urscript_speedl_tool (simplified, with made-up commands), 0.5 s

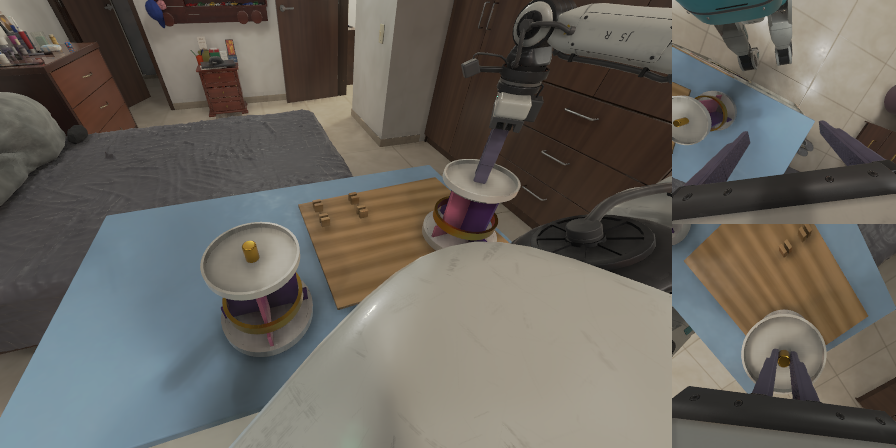R 312 307 504, 0 100 0, 45 0 89, 21. L -340 185 69, 0 100 0, -61 0 -79, 128. Base. Head -52 42. Camera 501, 0 67 74, 100 0 0

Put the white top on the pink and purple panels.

right: speedl(in_tool([-0.001, 0.001, -0.002, 0.00, 0.00, 0.00]), a=5)
right: rq_move(179)
left: speedl(in_tool([0.000, 0.000, 0.000, 0.00, 0.00, 0.00]), a=5)
left: rq_move(0)
set_base([0.000, 0.000, 0.000])
set_head([0.00, 0.00])
